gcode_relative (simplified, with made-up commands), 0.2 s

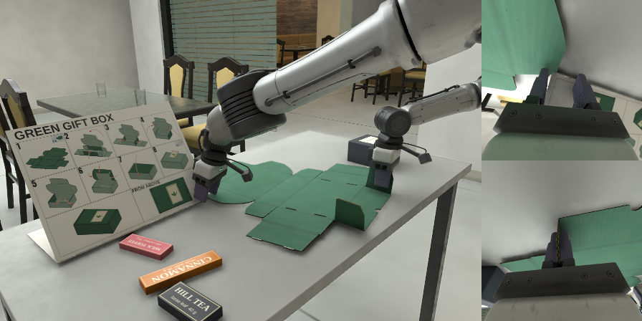R 469 -92 35, 1 6 -100, -47 88 5, 2. L 673 361 32, 24 17 -96, -57 82 0, 44. Base. Camera -226 707 458, 84 -43 -33, -46 -89 -3

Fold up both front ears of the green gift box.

T1 G91 G1 X0.0 Y0.0 Z0.0 A0.0 B0.0 C0.0 S2.8
T2 G91 G1 X0.0 Y0.0 Z0.0 A0.0 B0.0 C0.0 S43.1
